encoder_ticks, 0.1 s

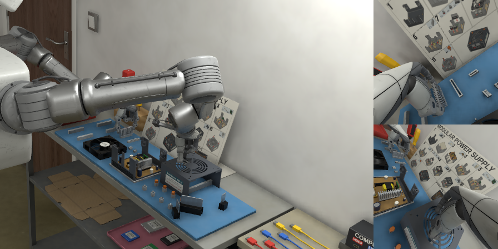R joints 96 59 -114 97 -107 23 -136, 644 -172 111, 0 0 -100, 87 49 0, 9, tips 17 33 123, 18 69 123, 7 47 80, -11 43 71. L joints 67 58 -92 103 34 -51 86, 704 234 49, 0 0 -100, -100 1 0, 34, tips 13 -16 134, 16 -85 135, 7 -47 76, -11 -44 67. Torso joints 779. Base. Camera -435 -1270 922, 64 65 -41, 74 -67 9
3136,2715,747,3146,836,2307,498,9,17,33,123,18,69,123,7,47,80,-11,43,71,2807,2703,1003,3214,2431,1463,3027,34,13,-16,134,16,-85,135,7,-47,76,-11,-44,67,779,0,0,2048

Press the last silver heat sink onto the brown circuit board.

3136,2716,747,3147,835,2307,499,9,17,33,122,18,68,124,7,47,81,-11,43,71,2807,2703,1003,3215,2431,1463,3027,19,15,-48,127,20,-53,127,7,-47,74,-11,-44,65,779,0,0,2048
